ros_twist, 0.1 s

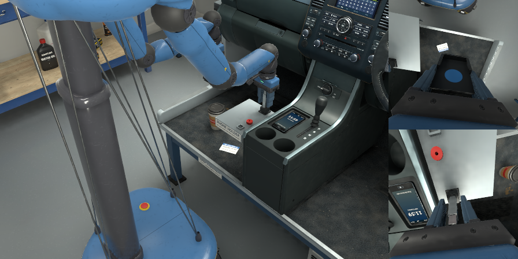R 593 -99 53, 1 0 -100, 1 100 0, 36. L 529 150 133, 0 0 -100, 1 100 0, 75. Base. Camera -523 -1055 1051, 48 62 -61, 77 -64 -5

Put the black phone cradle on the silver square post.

right_twist: {linear: {x: -0.014, y: -0.003, z: 0.041}, angular: {x: -0.02, y: 0.06, z: -0.01}}
right_gripper: {position: 0.036}
left_twist: {linear: {x: 0.000, y: 0.000, z: 0.000}, angular: {x: 0.00, y: 0.00, z: 0.00}}
left_gripper: {position: 0.065}
cmd_vel: {linear: {x: 0.000, y: 0.000}, angular: {z: 0.00}}
